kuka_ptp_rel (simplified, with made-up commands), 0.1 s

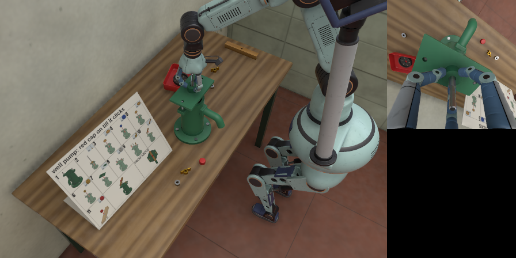R joints -32 14 97 -7 61 -55, 397 247 994, -1 -1 -100, 0 100 -1, 30, tips 0 -20 146, 18 12 146, -22 14 146. Torso joints 210. Base. Camera -79 982 1897, 32 -50 -80, -84 -54 0

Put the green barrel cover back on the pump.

PTP_REL {A1 -0.02, A2 0.21, A3 0.13, A4 -0.02, A5 -0.33, A6 0.07}
GRIP(14.9)
